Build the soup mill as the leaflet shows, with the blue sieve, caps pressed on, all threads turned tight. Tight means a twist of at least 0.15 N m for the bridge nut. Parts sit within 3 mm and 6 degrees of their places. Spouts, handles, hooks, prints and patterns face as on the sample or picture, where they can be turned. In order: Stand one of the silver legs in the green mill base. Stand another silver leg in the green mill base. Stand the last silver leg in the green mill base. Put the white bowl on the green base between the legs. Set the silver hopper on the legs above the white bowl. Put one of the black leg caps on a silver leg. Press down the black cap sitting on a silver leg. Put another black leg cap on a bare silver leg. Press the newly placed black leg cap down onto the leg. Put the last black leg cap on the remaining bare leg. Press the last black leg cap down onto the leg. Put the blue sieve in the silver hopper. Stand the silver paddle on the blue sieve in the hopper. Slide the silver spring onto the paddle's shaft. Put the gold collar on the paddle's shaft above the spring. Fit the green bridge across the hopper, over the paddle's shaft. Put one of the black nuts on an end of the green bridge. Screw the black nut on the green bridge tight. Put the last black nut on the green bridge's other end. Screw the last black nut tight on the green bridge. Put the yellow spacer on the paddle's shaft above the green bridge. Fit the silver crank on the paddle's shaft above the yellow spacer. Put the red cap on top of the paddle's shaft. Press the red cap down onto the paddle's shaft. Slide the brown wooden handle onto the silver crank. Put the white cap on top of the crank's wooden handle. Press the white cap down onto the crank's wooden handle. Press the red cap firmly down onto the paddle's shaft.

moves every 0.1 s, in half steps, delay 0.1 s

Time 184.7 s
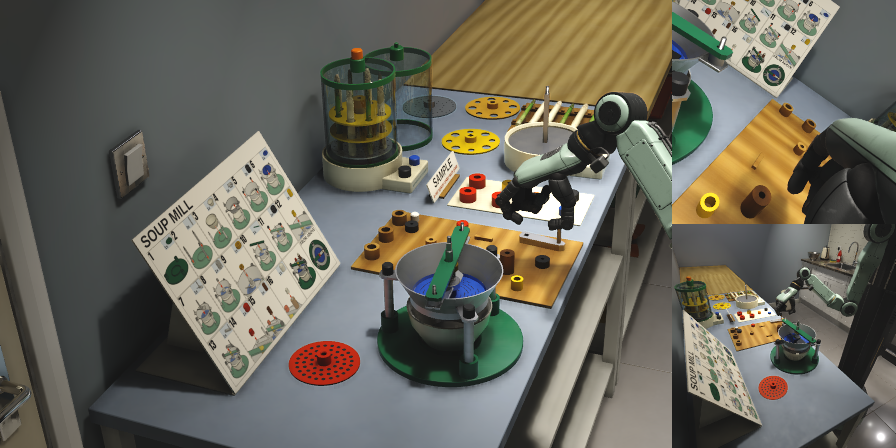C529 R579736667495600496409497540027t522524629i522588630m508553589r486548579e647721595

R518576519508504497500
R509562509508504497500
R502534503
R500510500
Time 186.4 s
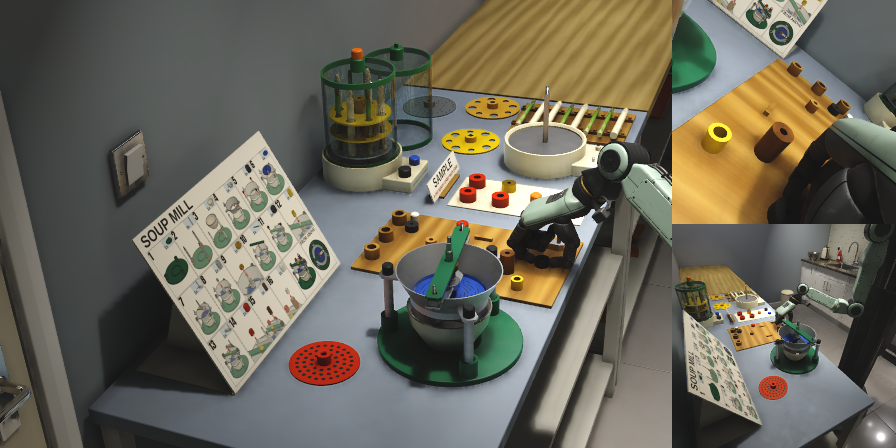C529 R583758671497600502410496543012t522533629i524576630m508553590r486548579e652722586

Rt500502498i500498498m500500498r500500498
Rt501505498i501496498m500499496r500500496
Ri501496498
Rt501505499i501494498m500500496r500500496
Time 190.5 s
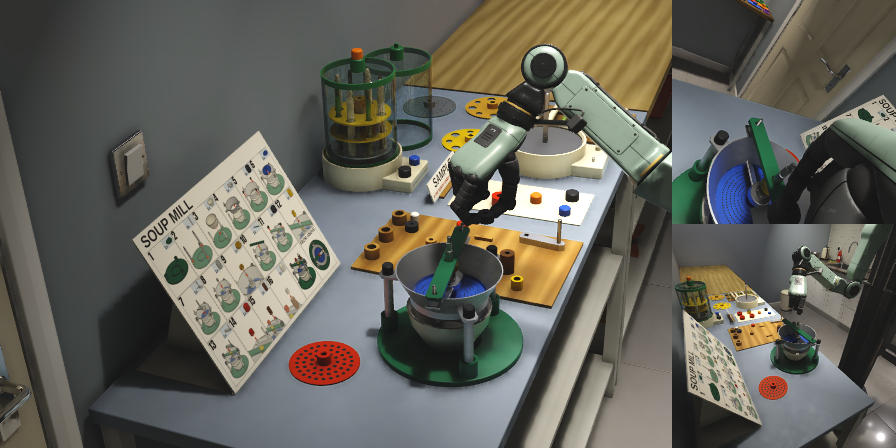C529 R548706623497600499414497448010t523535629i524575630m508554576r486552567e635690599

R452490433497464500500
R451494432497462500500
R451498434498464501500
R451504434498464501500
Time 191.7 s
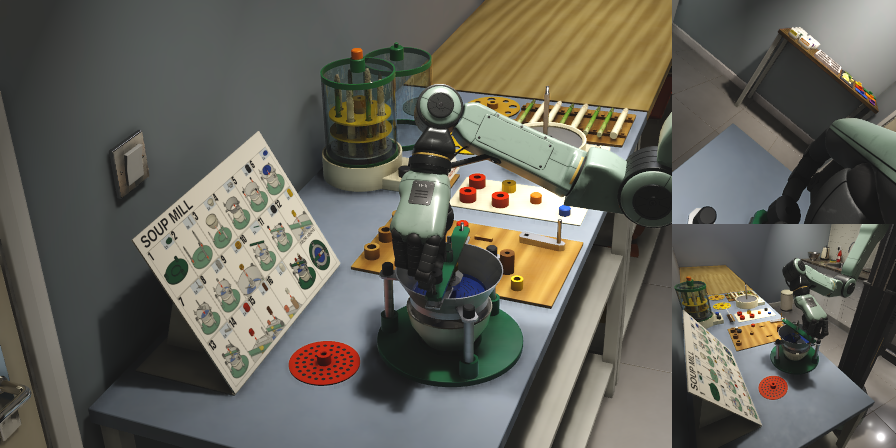C529 R525713591499600496466496406010t523535629i524575630m508554576r486552567e610682600

R500514503501502504500
R498514501
R500512500500500500500
R500510500
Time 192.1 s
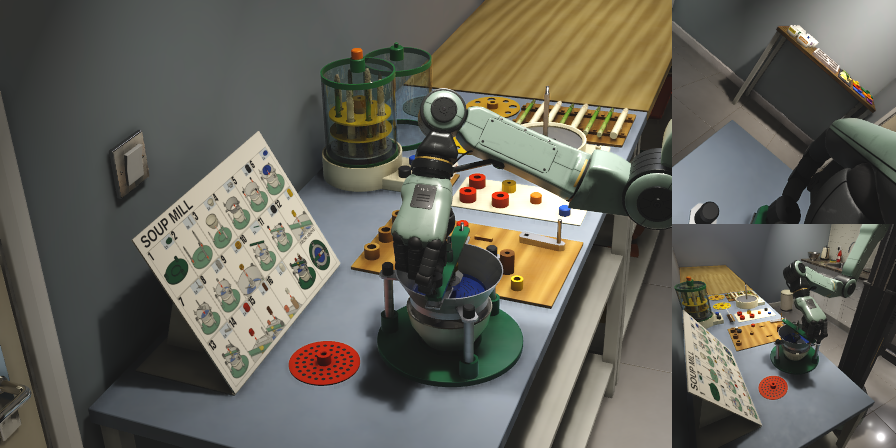C529 R525715592497600496465496406010t523535629i524575630m508554576r486552567e611683599

R500510500
R500510500
R500510500
hold
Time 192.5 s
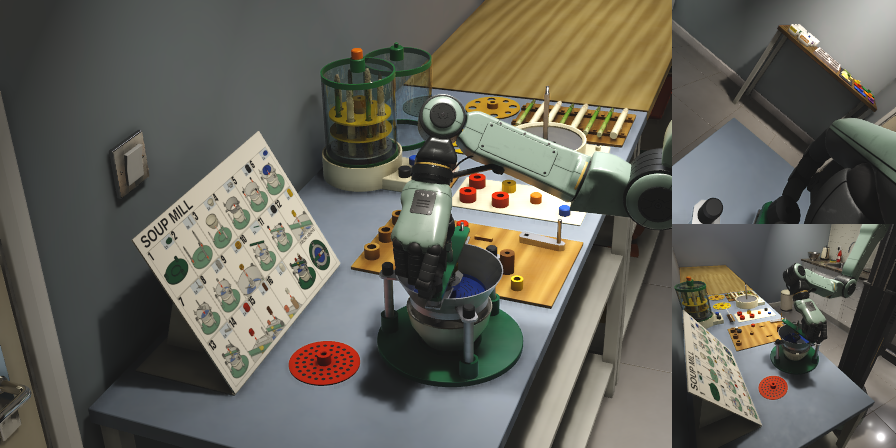C529 R525717592497600497465496406010t523535629i524575630m508554576r486552567e612683599

hold
R501498502502512499500t500505498i501492497
R501498502502524496500t501509497i502489495
R501498502500534497500i502488495
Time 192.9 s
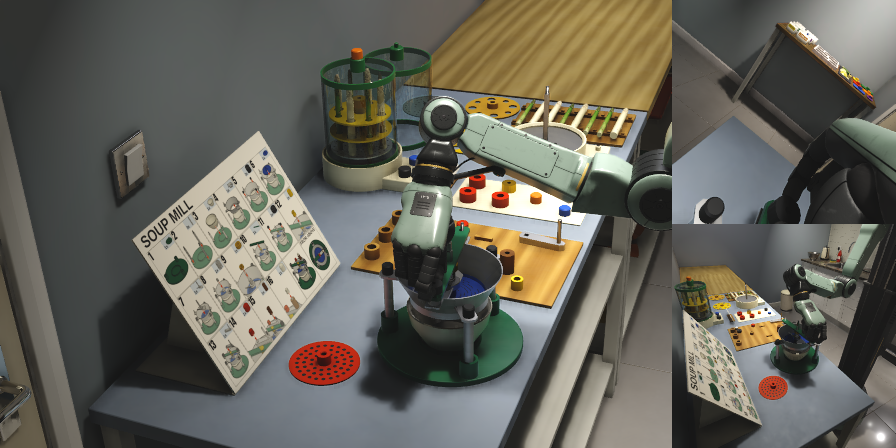C529 R525718592498600497461496408010t522535629i524575630m508554576r486552567e613683599

R501498502500542500500t501510496i502487495
R502498503501556502500
R502500503501566502500
R504500502500568500500
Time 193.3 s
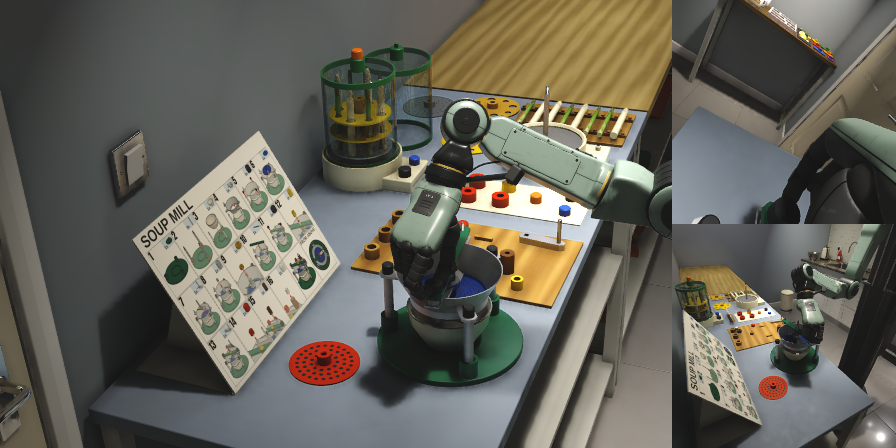C529 R525718592498600498433497426010t522535629i524574631m508554576r486552567e621687596

R503500500500566500500
R501500502501564502500
R503500500501560502500
R503500500500558500500
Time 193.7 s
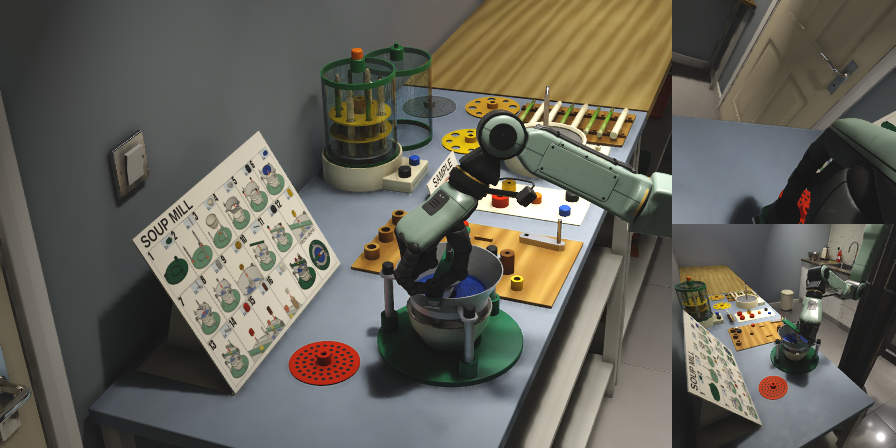C529 R525718593497600499405497469010t522535629i524574631m508554576r486552567e633690591

R503500500500556500500
R503500500502554499500
R503500500502552499500
R502500499500554500500
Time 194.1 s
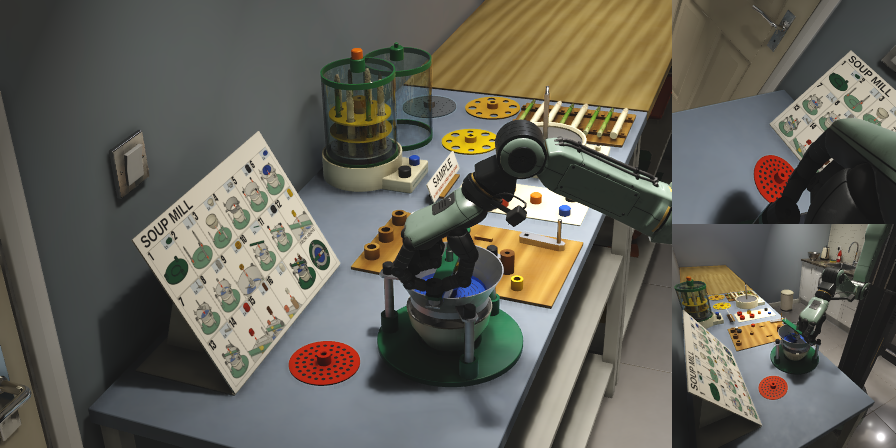C529 R526718593497600500401497512010t522535629i524574631m508554576r486552567e638691588

R502500499500556500500
R503500500500556500500
R503500500500558500500
R502500499502564499500
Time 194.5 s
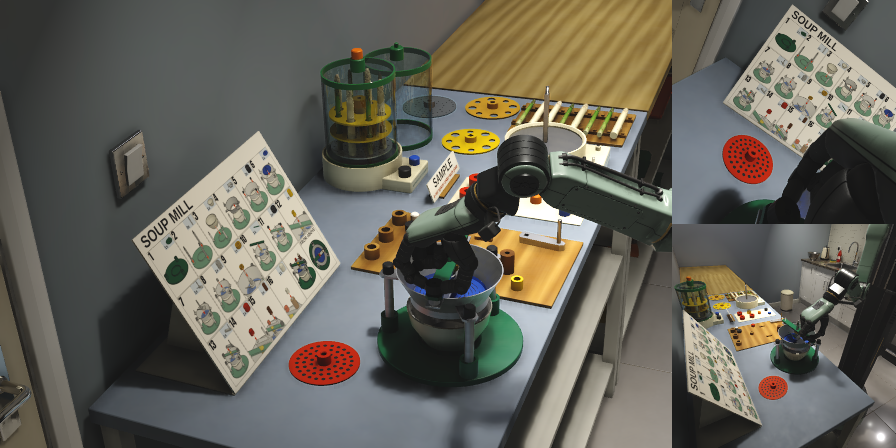C529 R526718593497600501415497552010t522535629i524574631m508554576r486552567e637691586

R500500497500566497500
R500500497499568498500
R502500499500570500500
R503500498500570500500
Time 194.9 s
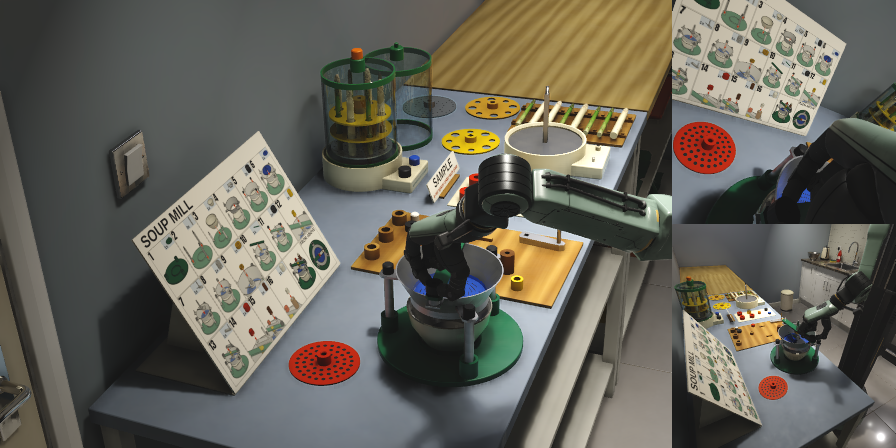C529 R527718593498600502451497587010t522535629i524574631m508554576r486552567e627689582

R502498496499566498500
R499498498500540497500
R497500500500512497500
R501498502499502498500
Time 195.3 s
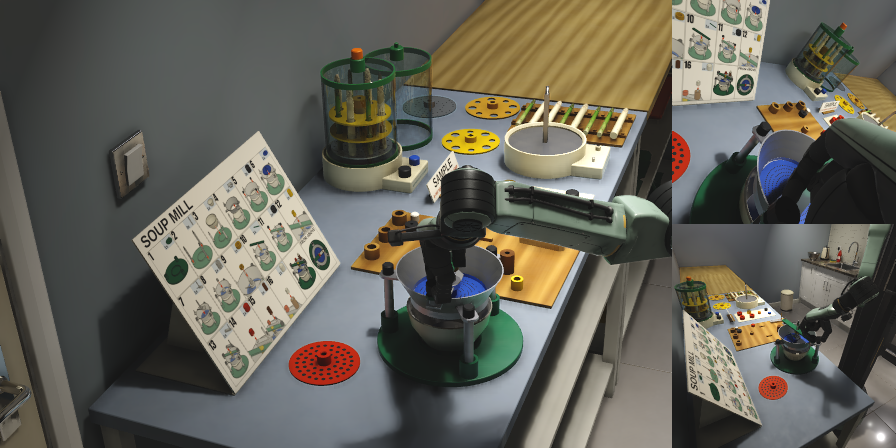C529 R527718592499600504493496600010t522535629i524574631m508554576r486552567e615685578

R503498500
hold
Rt501506498i501493497
Rt500501500i500499500
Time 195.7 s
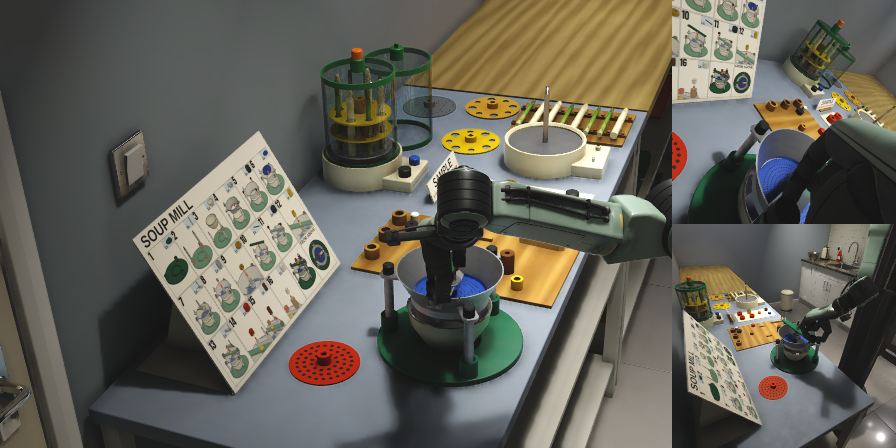C529 R527718592500600503494497600010t522535629i524574631m508554576r486552567e614684578

Rt500499500i500501500
hold
R501500502500486500500t500499499i500500499
R500500503500456500500t500499499i500501499
